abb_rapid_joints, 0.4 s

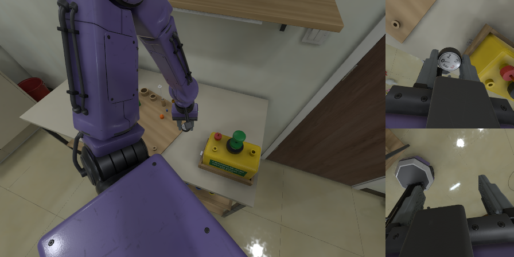R joints 153 6 -54 79 48 -96 -26, 416 -568 465, 0 0 -100, 0 -100 0, 94. L joints 159 13 -20 137 -7 -22 41, 331 357 196, 0 1 -100, 73 -68 0, 39. Torso joints 822. Base. Head 48 56. Camera 98 53 746, 37 42 -83, 74 -67 0
T_ROB_R: MoveAbsJ [152.7,5.9,-53.7,79.2,47.7,-95.8,-26.1], vmax, fine, tool0;
T_ROB_R: g_MoveTo 94.0;
T_ROB_L: MoveAbsJ [159.3,12.6,-20.3,136.9,-6.9,-22.5,41.1], vmax, fine, tool0;
T_ROB_L: g_MoveTo 38.6;
Set_torso [822.3];
Set_base [0.0,0.0,0.0];
Set_head [48.1,56.0];

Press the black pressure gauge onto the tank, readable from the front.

T_ROB_R: MoveAbsJ [152.8,5.9,-53.7,79.2,47.7,-95.9,-26.1], vmax, fine, tool0;
T_ROB_L: MoveAbsJ [165.3,1.2,-3.3,136.3,7.3,-33.4,57.8], vmax, fine, tool0;
T_ROB_L: g_MoveTo 33.6;
